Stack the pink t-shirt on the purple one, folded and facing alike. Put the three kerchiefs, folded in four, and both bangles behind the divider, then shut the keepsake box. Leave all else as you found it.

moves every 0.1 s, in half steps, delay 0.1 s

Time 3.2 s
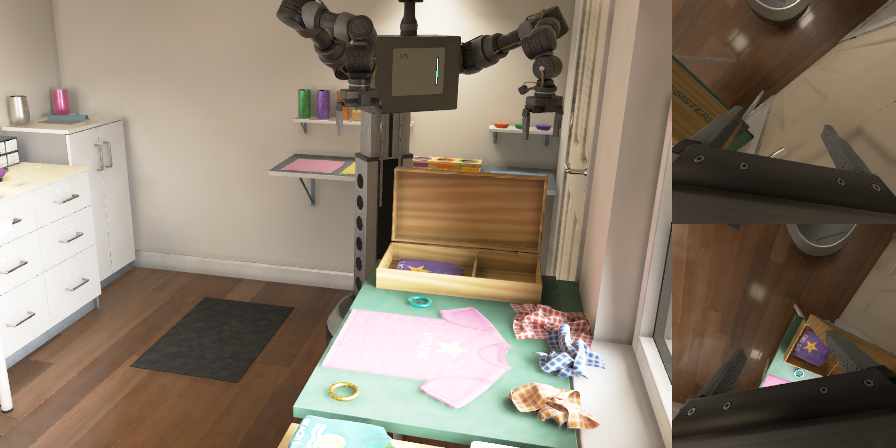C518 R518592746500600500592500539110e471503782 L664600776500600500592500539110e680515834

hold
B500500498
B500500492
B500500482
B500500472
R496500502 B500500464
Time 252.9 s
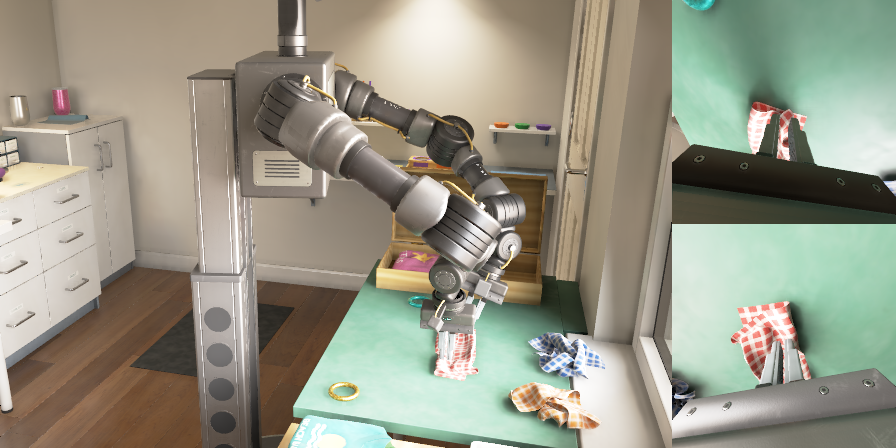C518 R561683575504599517403500525004e550589507 L578684615466593485592529472014e572581665

R523506493500500498500 L507502495498498484500
R527502491e508490503 L511504493497498488500
R529500491 L513504493497498488500
R531500494 L515504496497498488500
R527502493 L515502496497498488500
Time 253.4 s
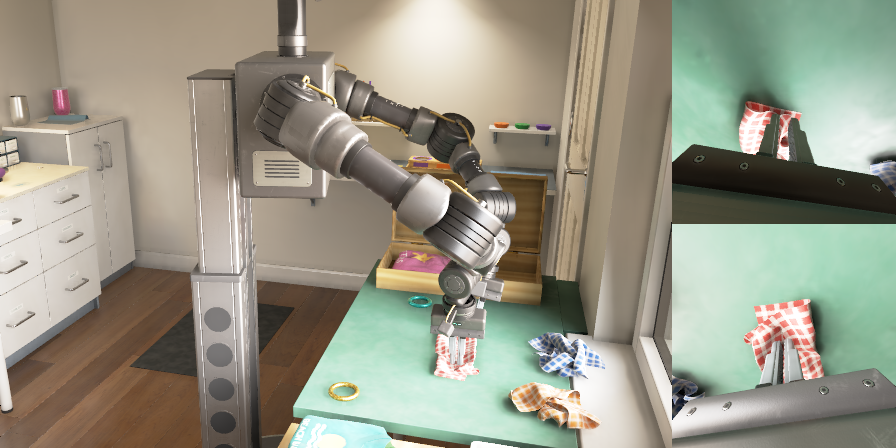C518 R567685573505598517403500525004e552587508 L581685613481597482595513473014e573581671

R529500493 L517502496500498486500
R529500491 L517502496500500486500
R529500491 L517504496497500488500
R529502493 L517504496497500490500
R529502493 L517502496
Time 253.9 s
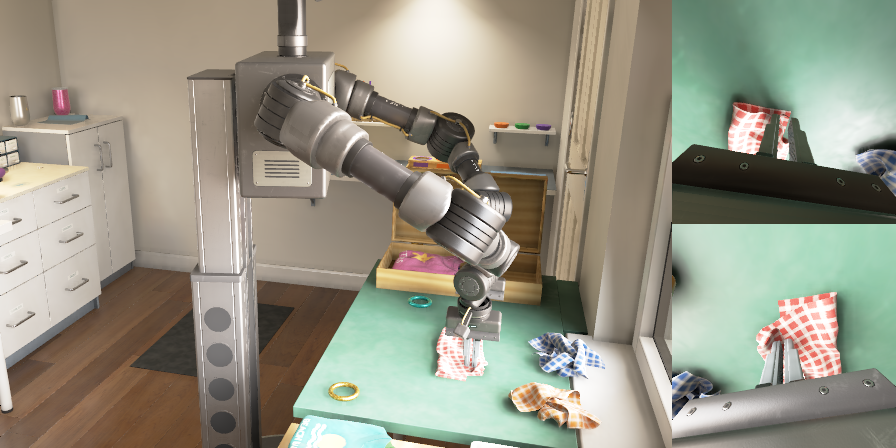C518 R574685571505598517403500525004e553587509 L585686612491598480596503474014e573581672

R527504493 L519502494
R529504491 L519502494500498498500
R529504491 L519502494
R529502491 L519500494500500500500
R527500493 L521498494
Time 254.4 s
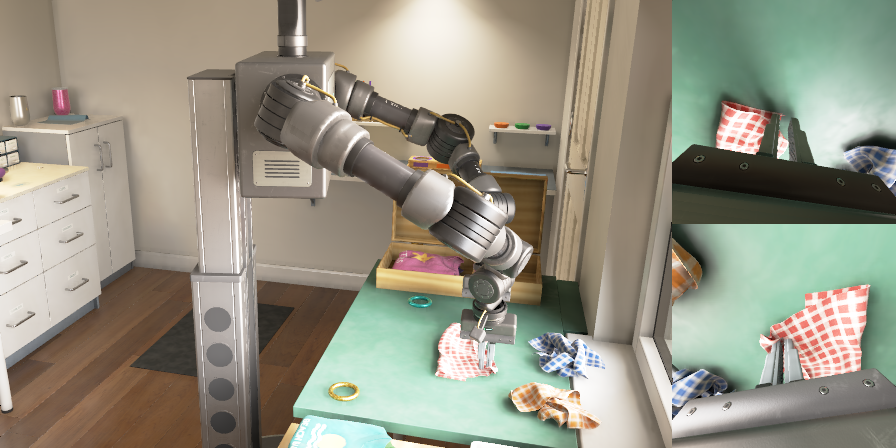C518 R582686569505599517403500525004e554586511 L590687611495598480597500475014e573581669

R527494495 L519494494
R523486495 L519486496
R515472496 L513472495
R506458497 L504458496e514464504
R494448501498500502500 L494448499502500498500
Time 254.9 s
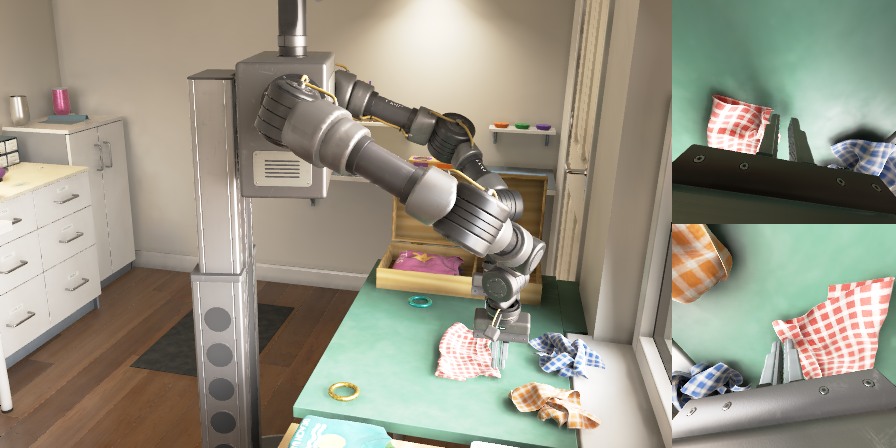C518 R588684567505598517403500525004e555584511 L594684609494598480597500474014e573579667

R484442502496500502500e509462489 L486442500506500499500
R470438502492500501500e511458491 L478438501510500497500
R463440504492500503500e511462495 L473438503512500497500
R463446504492500503500e510468499 L471446503512500497500
R468456502492500503500 L475456503510500497500
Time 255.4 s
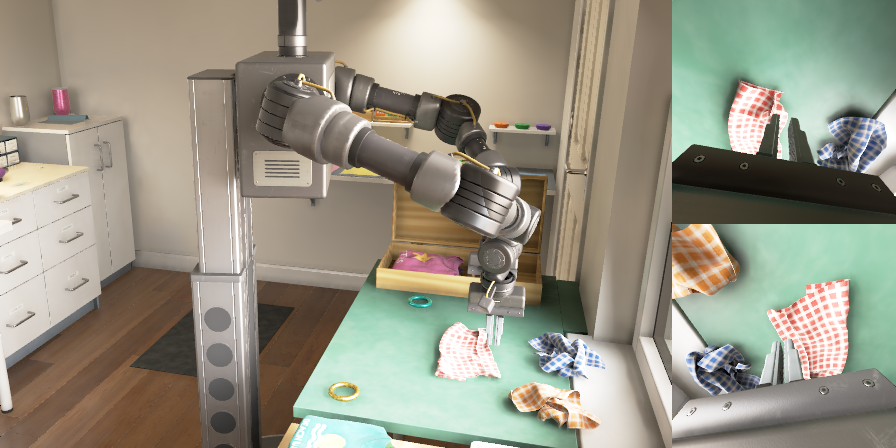C518 R582668568503599512403500525004e558573509 L589668610496599487597500474014e577565669

R478472501 L484472502508500499500
R488484503 L492484501
L496494500502500500500
hold
hold
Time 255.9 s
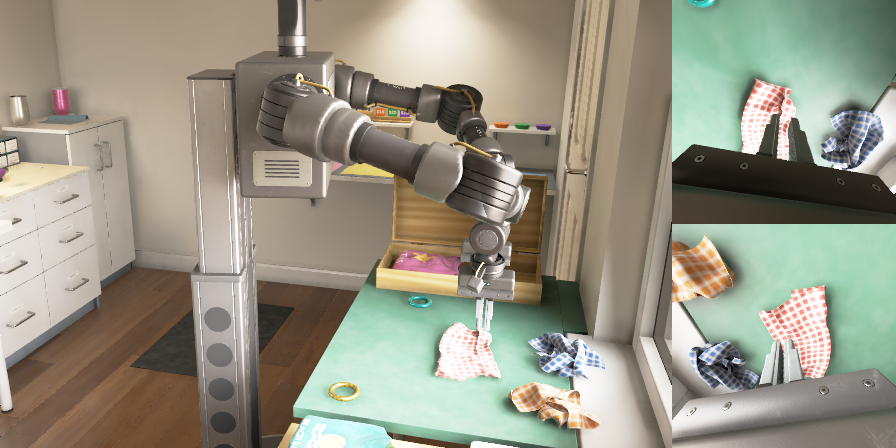C518 R578662568503600509403500525004e559571509 L586663610498600491597500474014e577562667

hold
R498500502498500500540 L500500500500500500540
R500500500498500500540 L500500500500500500540
R500500500500500500540 L500500500500500500540
R500500500500500500540 L500500500500500500540
R498500500500500500540 L498500500500500500540
